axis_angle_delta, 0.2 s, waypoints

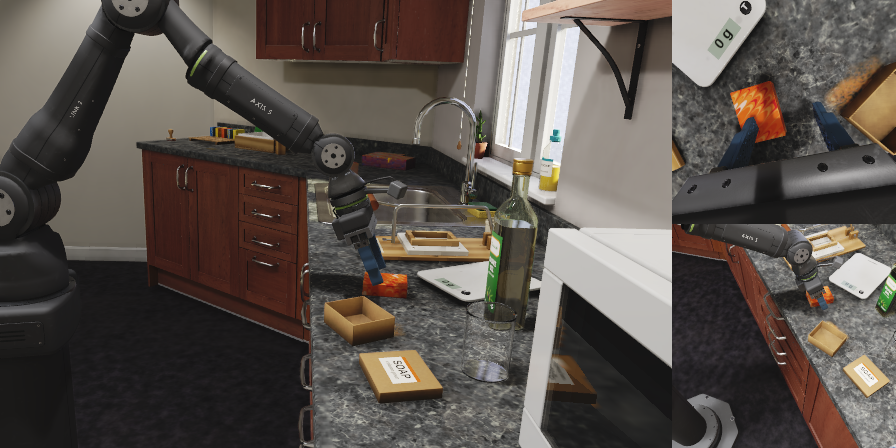R 649 -188 54, 37 -16 -92, -38 -92 0, 73. Camera 324 -1088 387, 25 93 -25, 97 -25 4

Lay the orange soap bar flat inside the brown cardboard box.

position: -0.1 0.0 0.1; rotation: 0.20 -0.66 -0.72 0.3
